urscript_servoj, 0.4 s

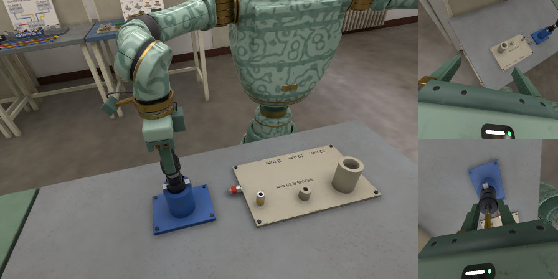R joints 96 51 -83 66 -133 118 63, 571 -420 1027, 0 -1 -100, -100 -4 0, 39. L joints 80 59 -30 129 127 -115 -110, 437 225 1223, 56 -38 -73, -55 -84 2, 110. Torso joints 329. Base. Camera 943 -342 1363, -78 2 -62, 10 99 -9
servoj([1.6790, 0.8840, -1.4424, 1.1484, -2.3294, 2.0563, 1.0960]) # right
rq_move(163) # right
servoj([1.3972, 1.0355, -0.5172, 2.2584, 2.2230, -2.0123, -1.9259]) # left
rq_move(0) # left
set_torso([0.329])
set_base([0.000, 0.000, 0.0000])

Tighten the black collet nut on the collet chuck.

servoj([1.6117, 0.8715, -1.3238, 1.1386, -2.4396, 2.1309, 1.9365]) # right
rq_move(254) # right
servoj([1.3990, 1.0347, -0.5183, 2.2588, 2.2233, -2.0130, -1.9240]) # left
set_base([0.000, 0.000, -0.0002])
